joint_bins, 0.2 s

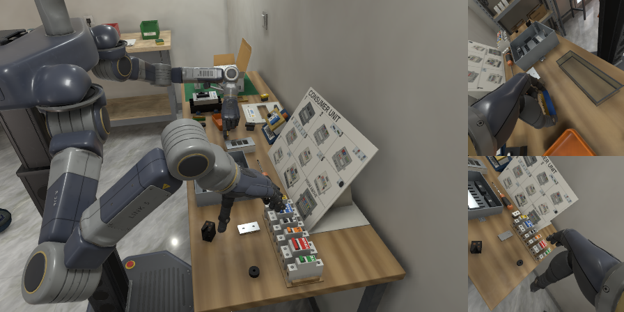R joints 88 65 -53 104 83 -95 -20, 401 -398 226, 0 0 -100, 91 43 0, 96, tips 15 -12 123, 21 106 124, 4 106 125, -13 107 122, -28 104 102. L joints 57 65 -83 66 101 -92 -88, 453 285 33, -11 3 -99, 14 99 2, 39, tips 16 -10 124, 15 -83 125, 6 -45 63, -10 -43 56, -22 -42 51. Torso joints 607. Base. Camera 315 -818 656, 13 82 -56, 98 -18 -4

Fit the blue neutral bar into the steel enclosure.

128 128 128 128 128 128 128 255 128 128 128 128 128 128 128 128 128 128 128 128 128 128 128 150 118 128 156 117 144 121 63 128 128 128 128 128 128 128 128 128 128 128 128 128 128 128 128 128 128 128
